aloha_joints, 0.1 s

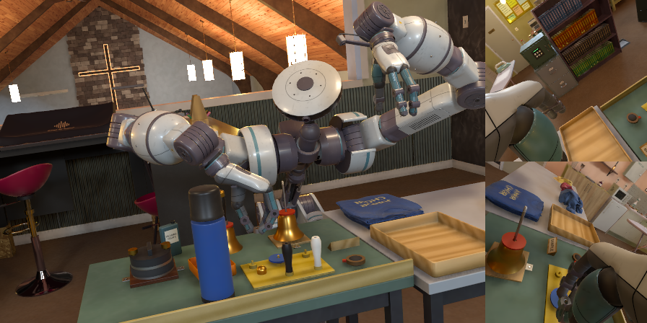R joints 4 118 44 99 139 -62 -52, 738 -330 101, 0 1 -100, 31 95 1, 10, tips 21 42 153, 33 72 154, 9 73 154. L joints 160 34 -70 103 84 -106 66, 718 60 343, 0 0 -100, -100 0 0, 119, tips 21 14 152, 30 -130 154, 6 -130 154. Torso joints 137. Base. Camera 1835 -536 483, -97 17 -19, 19 97 -11
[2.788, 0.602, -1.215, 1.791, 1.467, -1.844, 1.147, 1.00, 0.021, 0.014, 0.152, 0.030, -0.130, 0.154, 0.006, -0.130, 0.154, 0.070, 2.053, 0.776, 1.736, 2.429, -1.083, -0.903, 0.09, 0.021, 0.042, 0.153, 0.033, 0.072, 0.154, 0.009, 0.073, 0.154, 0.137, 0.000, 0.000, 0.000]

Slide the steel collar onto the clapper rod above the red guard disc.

[2.788, 0.602, -1.215, 1.791, 1.466, -1.844, 1.147, 1.00, 0.021, 0.014, 0.152, 0.030, -0.130, 0.154, 0.006, -0.130, 0.154, 0.163, 2.036, 0.766, 1.831, 2.399, -1.068, -0.762, 0.00, 0.022, 0.052, 0.150, 0.032, 0.067, 0.153, 0.009, 0.069, 0.152, 0.137, 0.000, 0.000, 0.000]
